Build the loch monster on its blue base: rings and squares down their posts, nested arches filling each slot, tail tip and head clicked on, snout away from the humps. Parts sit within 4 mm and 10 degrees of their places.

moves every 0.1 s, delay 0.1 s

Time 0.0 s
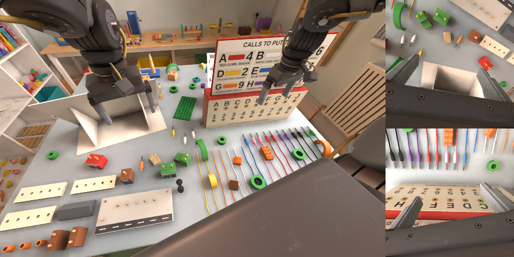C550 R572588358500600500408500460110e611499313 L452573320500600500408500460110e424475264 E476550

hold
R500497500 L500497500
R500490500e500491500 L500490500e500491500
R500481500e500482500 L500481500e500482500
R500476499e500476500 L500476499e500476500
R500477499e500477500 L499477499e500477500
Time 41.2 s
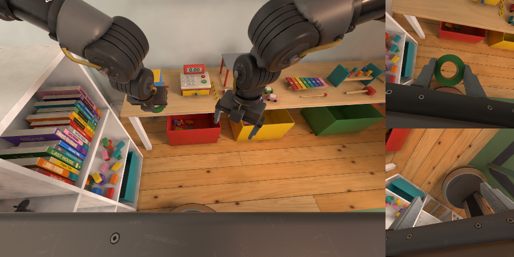C555 R529599317500600500585500447110e585503314 L461598343500587549600500500049e414500314 E500555

B527499459
L501500501 B530499456
R500500500 B533498450
B536498445
B538498442
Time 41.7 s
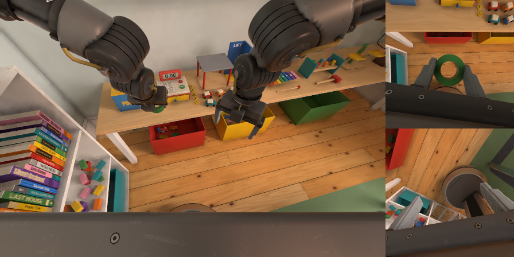C555 R529599317500600500585500447110e583504314 L462598343500587549600500500049e412500310 E500555

B541498439
L501500500 B543497434
R501500500 B545497431
B547497428
B549497426
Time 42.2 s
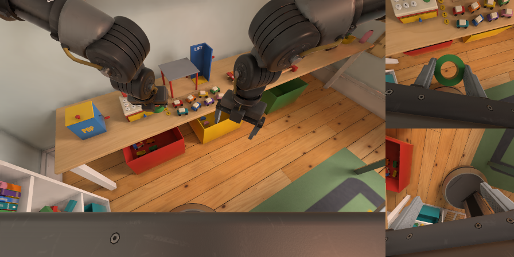C555 R529599317500600500585500447110e583504314 L462598343500587549600500500049e412500309 E500555

B551496423
B552496421
B554496419
B555496418
B556495415
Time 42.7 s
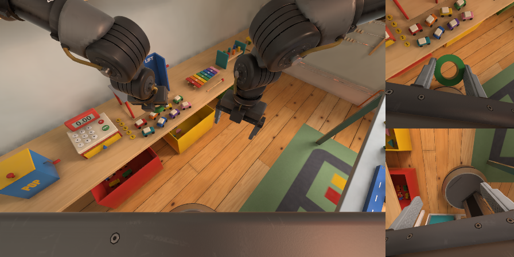C555 R529599317500600500585500447110e582504314 L462598343500587549600500500049e411500308 E500555

B556495414
B557495414
B557495414
B557495413
B558495413
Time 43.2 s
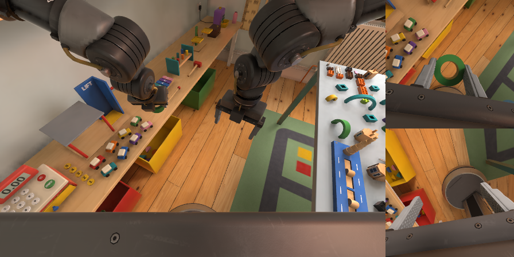C555 R529599316500600500585500447110e585503314 L462598343500587549600500500049e414500314 E500555

B558495413
B557495415
B556495416
B555495416
B553495419
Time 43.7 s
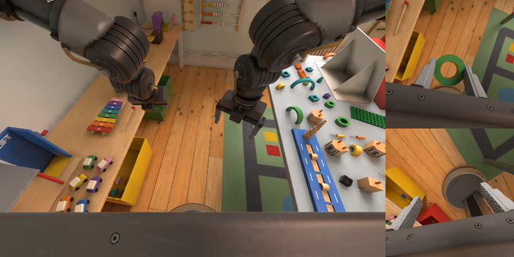C555 R529599316500600500585500447110e582503314 L462598343500587549600500500049e411500308 E500555

L501499499 B553495421
B553495422
B550495425
B548496429
B546496434
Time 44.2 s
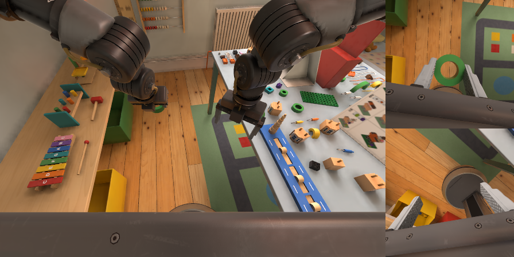C555 R529599316500600500585500447110e585503314 L462598343500587549600500500049e414500314 E500555

B544496436
B542496439
B539497446
L500499499 B537497450
L499499499 B534498454
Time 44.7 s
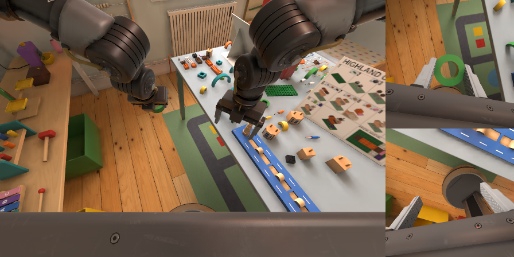C555 R529599316500600500585500447110e583503314 L462598343500587549600500500049e412500310 E500555

B532498458
B529498463
B525499467
B522499472
R499500499 B519499476
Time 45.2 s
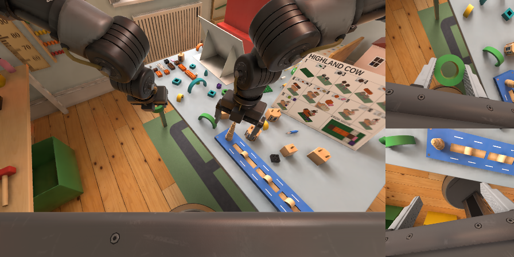C555 R529599316500600500585500447110e585503314 L461598343500587549600500500049e414500314 E500555

L499499498 B516499480
B513499485
R499499500 L499500499 B510500488
B506500492
R499499499 B503500495
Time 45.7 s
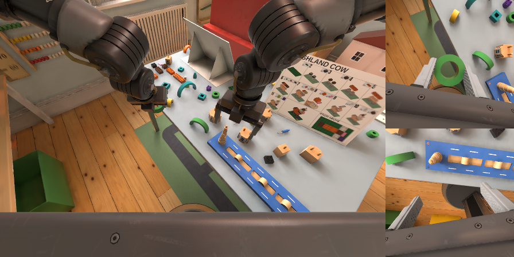C555 R529599317500600500585500447110e584504314 L461598343500587549600500500049e413500313 E500555

L499499499
hold
hold
hold
hold
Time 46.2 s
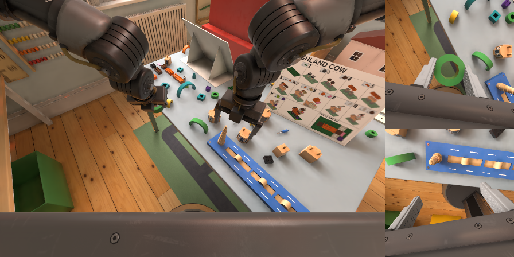C555 R529599317500600500585500447110e585504314 L461598343500587549600500500049e413500314 E500555

hold
hold
R505505515503495499463
R511511532505489497500
R515517547507484496500
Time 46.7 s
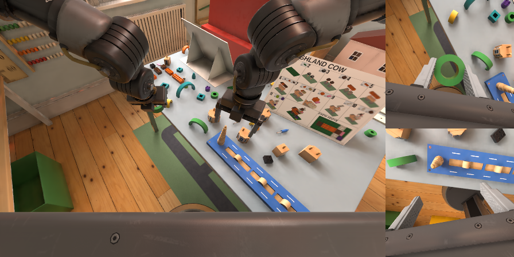C555 R530600321501600502587500451102e585504315 L461598343500587549600500500049e414500314 E500555

R517520555510480496500
R519522559511479497500e505516506
R519521560512479497500
R518520560512479498500
R518520560512478499500
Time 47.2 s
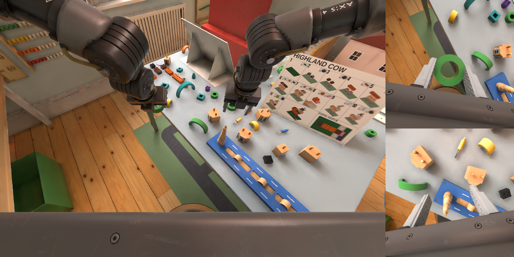C555 R538610348503598519599500484073e586512318 L461598343500587549600500500049e413500314 E500555

R518520560512478500500
R517521561513478501500
R517520560513479502500e521533501
R516521558512479502500e519535501
R514528552511481503500e514538502
